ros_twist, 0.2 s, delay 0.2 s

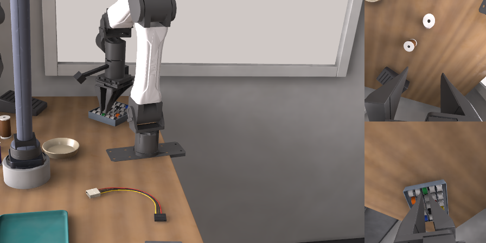R 275 -240 838, 3 1 -100, 79 62 3, 14. L 259 88 921, 2 -1 -100, -4 100 -1, 75. Camera -983 59 1367, 84 -37 -40, -37 -93 7

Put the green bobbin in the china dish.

right_twist: {linear: {x: -0.001, y: 0.005, z: -0.015}, angular: {x: 0.03, y: 0.01, z: 0.00}}
right_gripper: {position: 0.014}
left_twist: {linear: {x: 0.000, y: 0.000, z: 0.000}, angular: {x: 0.00, y: 0.00, z: 0.00}}
left_gripper: {position: 0.075}
